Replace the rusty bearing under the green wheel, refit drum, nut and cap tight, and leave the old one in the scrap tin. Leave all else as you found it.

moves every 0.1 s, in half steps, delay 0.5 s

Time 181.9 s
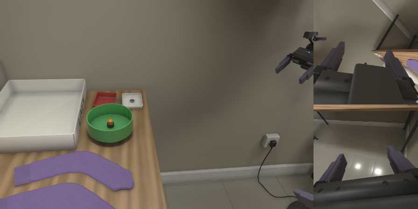C534 R637609473429553454448504586094e673506534 L598612346495562578416540463094e672561270

hold
B504501500
B514502500
B528504501
B541505501
B551507501
B556508501
B559508502
B559508502
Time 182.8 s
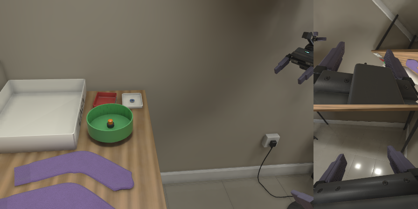C534 R634610472429553454448504586094e671506533 L596613345495562578416541463094e669561269

B555508501
B547506501
B537505501
B525503501
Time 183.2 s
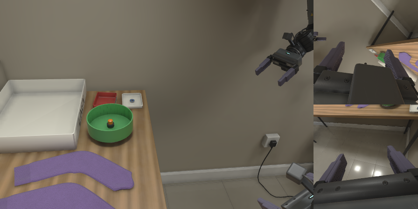C534 R611609465429553454448504585094e650506527 L573612338495562578416540463094e649561263

B511502500
hold
hold
hold
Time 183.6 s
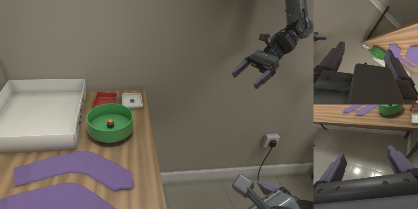C534 R587609459429553454448504585094e626506521 L550612331495562578417540462094e626561257

hold
hold
hold
R483502492498502499460 L498500509500488490460
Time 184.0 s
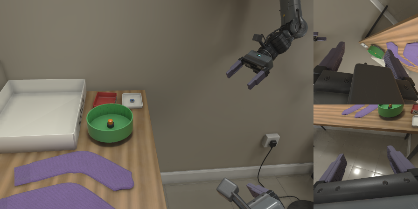C534 R583609457429553454448504585094e619506519 L546612330495562578417540462094e620561255

R462502481498504496460 L494498518500472477460
R439504468495504494460 L491498528500456464460
R422506460493506492500 L490500535501444453500
R413508455495508491500 L488498541504436450460
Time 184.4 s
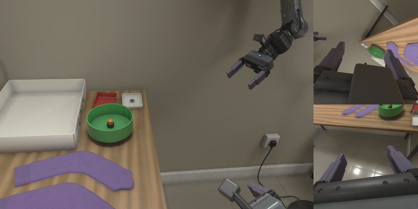C534 R583609458429553454448504585094e619506519 L546612330495562578417540462094e620561255

R410508453495508491460 L490498543506434449464
R410506453495508491461 L488498541512432449500
R410502453496508489500 L488496541515432451500
R412498454497510488500 L488496541517432452500
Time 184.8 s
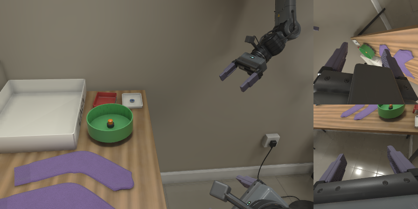C534 R573610452429554454450508586090e619507519 L545612335488564576439556444073e621564256

R412492454498510486500 L488498541520432452500
R414488454501510483500 L488496541524432453500e516540545
R414484454502512481500 L488496541526432454500e518542549
R416482455503512480500 L488496541527432455500e519538550
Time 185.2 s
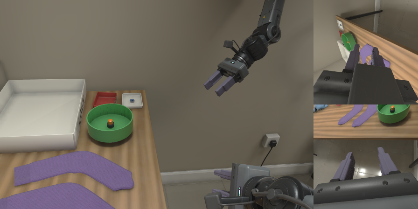C534 R553612441430557456457515589050e623516520 L542612344476565572497574432030e624571261

R416478455506512479500 L488496541532432456500e522538553
R418472456509514479500 L488496541535434459500e527538556
R420468456509514479500 L488496541538436461500e531538562
R422466457510514477500 L488496541539436462500e536536568
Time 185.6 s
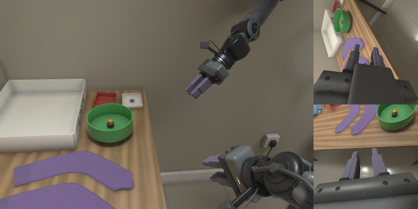C534 R534610431434564462467520592030e623536517 L539611353463565567554573459030e627579269

R421464459512516479500 L488496541542436462500
R420464456513516480500e370460397 L489496540544440466500
R423464455513516480500e376422406 L492496537542444469500
R421462459513518480500e388402406 L492496529534456476500
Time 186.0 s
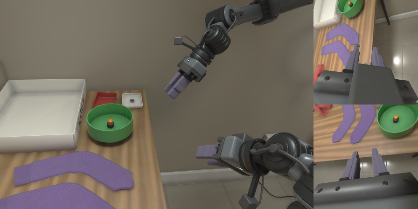C534 R515604420440575471480521596030e607556502 L536610362451562561584554512030e632587281

R419460460512518481500e404394395 L492496519524472486500
R424460461512518484500e424392390 L497498508513486493500
R430464463512516484500e444398383
R445472473509514489500e464418393
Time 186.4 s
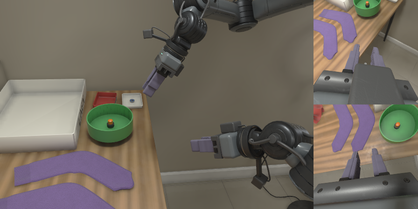C534 R498597410450585484494515599030e580556479 L534609371440558555575518563030e639595297

R461478482508510493500e484450417 L500500500
R479490494e494478449
R494500498501502498500e498490483
hold
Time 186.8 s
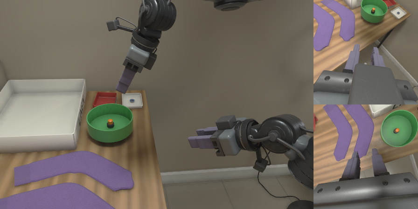C534 R481589401462592499509505600030e559534457 L532609375436556552563499578030e645597307

hold
hold
hold
hold
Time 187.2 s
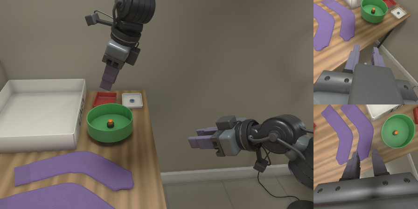C534 R474585397466594505514500599030e555522438 L532609375436556552563500578030e645597307

hold
hold
B499497500
B499487502
B498472504
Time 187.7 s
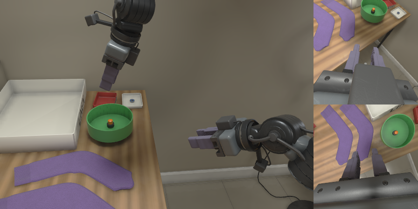C534 R474585397466594505515500599030e554521437 L533609375436556553563500577030e645597307

R499500507 B498458506
B497448507
B497445508
B497447508
B498453507
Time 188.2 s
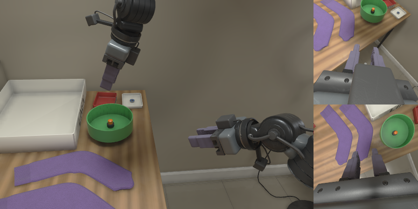C534 R473585401466594505514500599030e554521443 L532609379436556552563500578030e645597313

B498463505
B499478503
hold
hold
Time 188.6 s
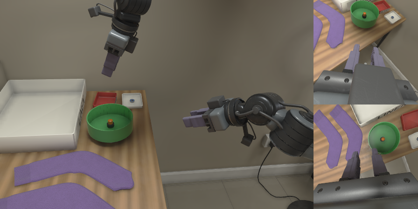C534 R471585419466594505512500599030e551521458 L530609398435556551561500579030e644597330

hold
hold
hold
hold
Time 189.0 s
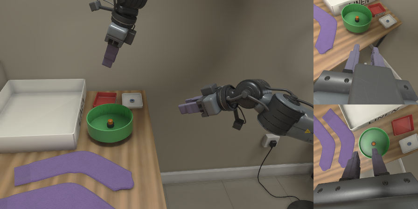C534 R469585431466594504511500599030e548521473 L529609411434556550560499580030e644597347

hold
R500502500 L500502500
R500508500e500508500 L500508500e500508500
R500518500e500518500 L500518500e500518500
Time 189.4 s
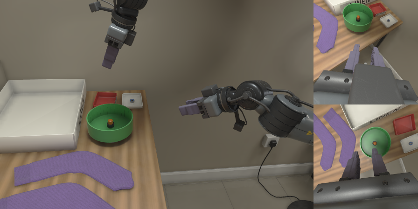C534 R469585429466594504511500599030e548521473 L529609409434556550560500580030e644597346

R500528500e500530500 L500528500e500530500
R500538500e500538500 L500538500e500538500
R500548500e500544500 L500548500e501542498
R500552500e502546501 L500552500e504542498
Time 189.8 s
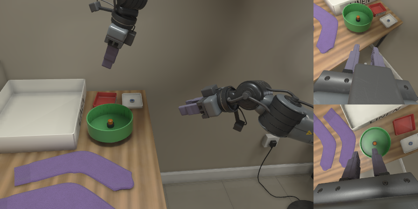C534 R469585429466594504511500599030e548521473 L529609409434556550560500580030e644597346

R500546500e500544500 L502546501e503540500
R500540500e500540500 L500540500e500540500
R500538500e500540500 L498538499e500540500
R500536500e500538500 L498538499e500540500
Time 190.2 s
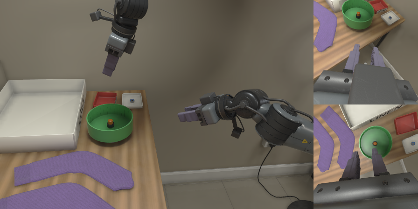C534 R469593430466594504511500599030e548528473 L529616409434556550560500580030e644603346

R500538500e500538500 L500538500e500540500
R500542500e500540500 L502540501e500540500
R500540500e500540500 L500538500e500540500
R500538500e500540500 L500540500e500540500
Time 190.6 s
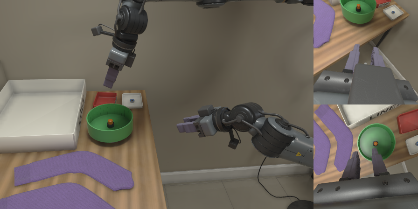C534 R469603429466594504511500599030e548537473 L529627409434556550560500580030e644612346

R500540500e500540500 L500540500e500540500
R500540500e500540500 L500540500e500540500
R500538500e500538500 L500538500e500540500
R500538500e500540500 L500540500e500540500
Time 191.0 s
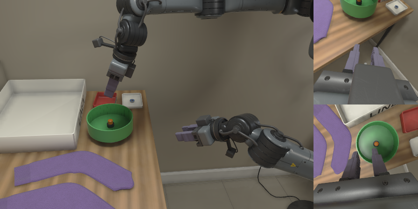C534 R469612429466594504511500599030e548546473 L529635409434556550560500580030e644621346

R500538500e500540500 L500538500e500540500
R500540500e500540500 L500540500e500540500
R500538500e500538500 L500538500e500540500
R500532500e500536500 L500532500e497540500
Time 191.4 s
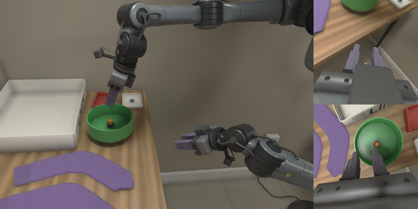C534 R469621430466594504511500599030e548555473 L529644409434556550560500580030e644630346

R500524500e500530500 L500522500e496536502
R500512500 L500512500e499520502
hold
hold
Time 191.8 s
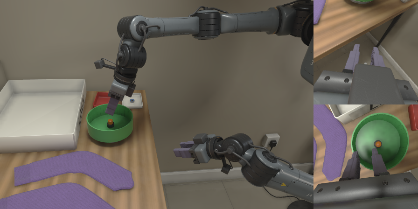C534 R469630430466594504511500599030e548564473 L529653409434556550560500580030e644639346

hold
hold
R499504502
R493512515500492500500
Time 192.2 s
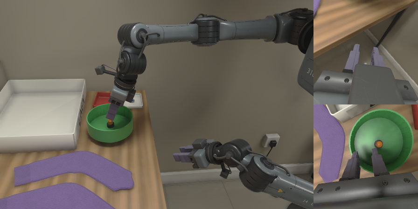C534 R469633429466594504511500599030e548570473 L529657409434556550560500580030e644646347

R488522531500484500500
R482536546500478500500
R479546550500476500500
R487548533500484500500
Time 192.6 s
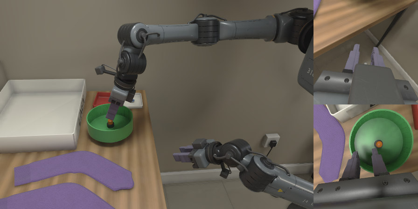C534 R469634430466594504511500599030e548570473 L529657409434556550560500580030e644646347

R494542511499494502500
R500534500
R501526498
R500512500
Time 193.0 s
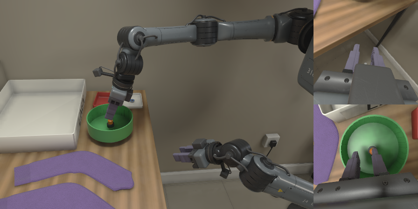C534 R466640437466594500498500600030e548572478 L529657409434556550560500580030e644646347

hold
hold
R500500500500500500470
hold
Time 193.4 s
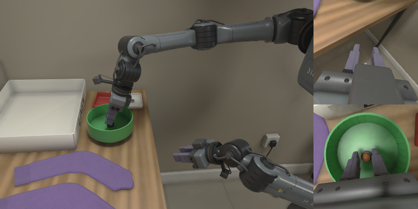C534 R465648440466594498493500600030e549577482 L529657409434556550560500580030e644646347

hold
hold
hold
hold
hold
